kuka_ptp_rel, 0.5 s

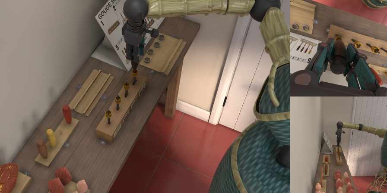R joints 93 39 95 101 94 97 -139, 749 -116 241, 0 0 -100, -37 93 0, 30. Torso joints 622. Base. Camera -61 630 1497, 41 -41 -81, -68 -74 3

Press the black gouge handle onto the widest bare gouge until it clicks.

PTP_REL {A1 -0.56, A2 0.03, A3 -0.58, A4 0.11, A5 -0.61, A6 -0.84, A7 -0.01}
GRIP(0.3)
